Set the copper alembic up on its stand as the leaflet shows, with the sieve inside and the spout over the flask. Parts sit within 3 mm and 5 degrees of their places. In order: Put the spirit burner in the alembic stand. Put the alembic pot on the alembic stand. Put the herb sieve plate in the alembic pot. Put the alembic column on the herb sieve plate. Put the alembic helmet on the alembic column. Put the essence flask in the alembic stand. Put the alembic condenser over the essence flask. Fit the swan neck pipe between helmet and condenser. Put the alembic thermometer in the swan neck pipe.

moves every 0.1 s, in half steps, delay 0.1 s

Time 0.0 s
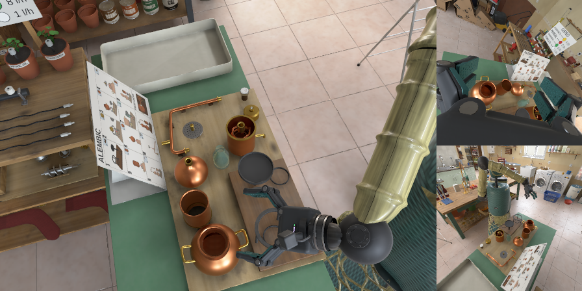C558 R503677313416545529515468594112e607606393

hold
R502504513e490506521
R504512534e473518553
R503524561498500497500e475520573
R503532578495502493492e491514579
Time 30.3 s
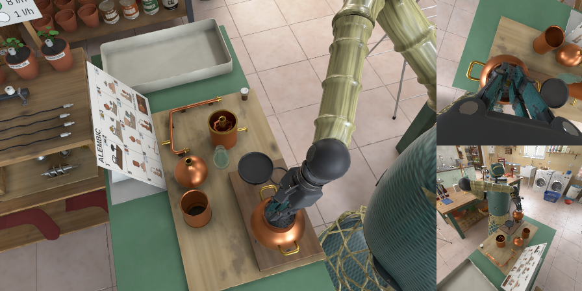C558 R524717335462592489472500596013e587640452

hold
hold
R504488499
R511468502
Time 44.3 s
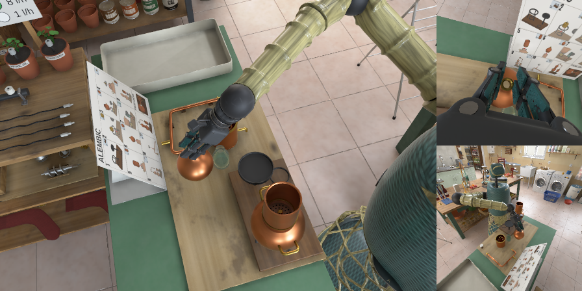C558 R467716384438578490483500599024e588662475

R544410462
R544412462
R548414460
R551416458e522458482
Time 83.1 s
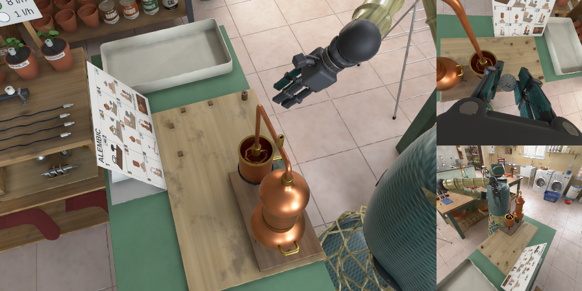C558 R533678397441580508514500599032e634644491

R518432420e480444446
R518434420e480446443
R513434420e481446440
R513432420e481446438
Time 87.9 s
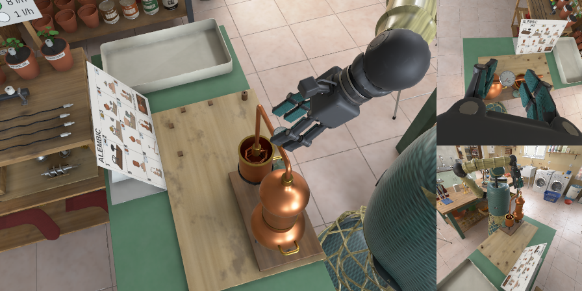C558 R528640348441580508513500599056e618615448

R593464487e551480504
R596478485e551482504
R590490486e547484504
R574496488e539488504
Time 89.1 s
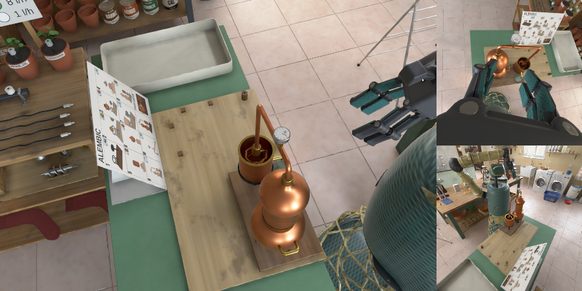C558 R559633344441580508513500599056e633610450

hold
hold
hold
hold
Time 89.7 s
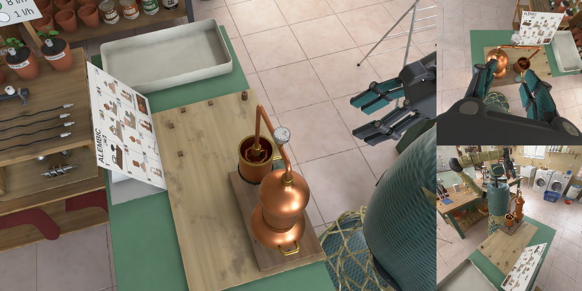C558 R559633344441580508513500599056e633610450

done
